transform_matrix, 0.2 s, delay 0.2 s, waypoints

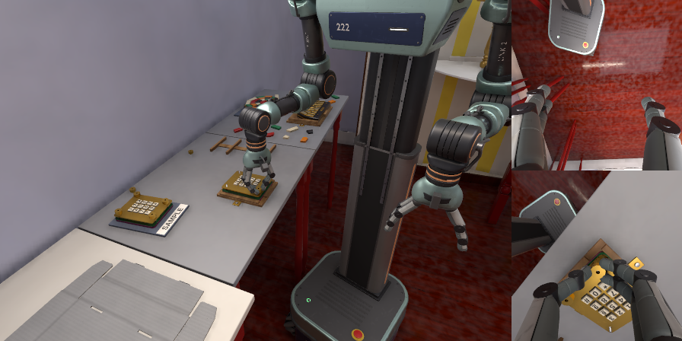R 300 -231 50, 0 0 -100, 91 -42 0, 9, tips 0 -14 145, 12 12 145, -12 12 145. L 262 250 115, 0 0 -100, -21 98 0, 126, tips 0 75 145, 12 -74 147, -12 -74 147. Base. Camera 875 345 621, -60 -61 -53, -69 72 -6
right matrix: 0.424 0.906 0.003 0.300 0.906 -0.424 0.000 -0.231 0.001 0.003 -1.000 0.050; gripper: 0.009; thumb: 0.000 -0.014 0.145; index: 0.012 0.012 0.145; middle: -0.012 0.012 0.145
left matrix: -0.977 -0.212 0.000 0.262 -0.212 0.977 0.002 0.250 0.000 0.002 -1.000 0.115; gripper: 0.126; thumb: 0.000 0.075 0.145; index: 0.012 -0.074 0.147; middle: -0.012 -0.074 0.147
base: 0.000 0.000 0.000

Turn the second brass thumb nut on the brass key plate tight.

right matrix: 0.575 0.818 0.002 0.301 0.818 -0.575 -0.001 -0.232 0.001 0.002 -1.000 0.050; gripper: 0.000; thumb: 0.000 0.008 0.133; index: 0.012 -0.004 0.138; middle: -0.012 -0.004 0.138
left matrix: -0.977 -0.212 -0.001 0.262 -0.212 0.977 0.002 0.250 0.000 0.002 -1.000 0.115
base: -0.001 0.000 0.000
